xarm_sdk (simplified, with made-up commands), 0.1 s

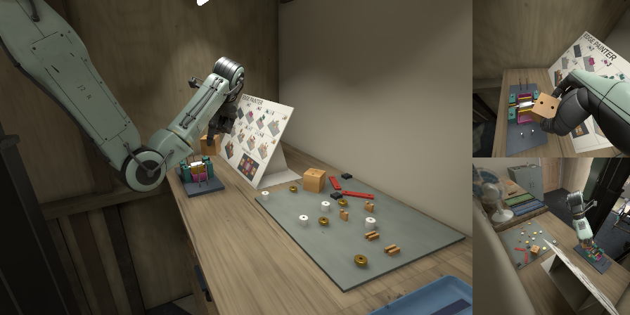R 365 391 1003, -35 1 -93, 30 95 -10, 30, tips 19 23 148, 20 90 150, 8 54 76, -13 52 67. Base. Camera 383 -501 1277, 6 93 -37, 99 -9 -7
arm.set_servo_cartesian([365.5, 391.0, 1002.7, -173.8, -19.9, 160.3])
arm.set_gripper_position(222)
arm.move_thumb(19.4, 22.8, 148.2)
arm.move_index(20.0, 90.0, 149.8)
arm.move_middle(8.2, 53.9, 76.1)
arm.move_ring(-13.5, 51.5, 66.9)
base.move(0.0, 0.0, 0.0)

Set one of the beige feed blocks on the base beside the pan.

arm.set_servo_cartesian([332.4, 440.7, 1009.6, -174.1, -20.5, 172.8])
arm.set_gripper_position(107)
arm.move_thumb(21.3, 44.8, 143.4)
arm.move_index(23.0, 66.1, 144.8)
arm.move_middle(8.2, 53.1, 76.6)
arm.move_ring(-13.5, 51.6, 66.8)
